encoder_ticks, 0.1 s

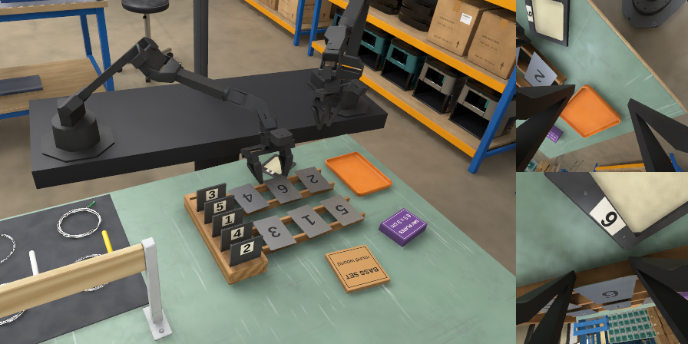R joints 59 47 58 -31 59 68, 448 10 18, 53 3 -85, -7 100 0, 66. L joints 47 -5 120 -12 47 87, 334 224 95, 32 -12 -94, -51 81 -28, 66. Camera 1298 -453 785, -71 35 -61, 38 92 8
2724,2585,2711,1696,2720,2821,66,2578,1989,3416,1916,2586,3039,66

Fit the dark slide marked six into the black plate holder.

2719,2594,2688,1722,2738,2793,66,2578,1989,3416,1916,2586,3039,66
